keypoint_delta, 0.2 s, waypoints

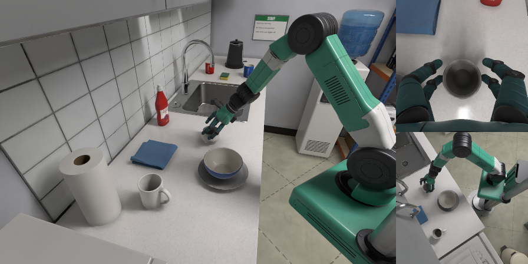R 48 541 799, -60 79 13, 21 0 98, 75, tips 18 -45 147, 18 47 146, -18 47 146, -18 -47 146. Camera 1520, 0 57 82, 100 0 0

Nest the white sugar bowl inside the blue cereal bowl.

R500500500503500513497500486t500506500i500491500m500497500r500500500
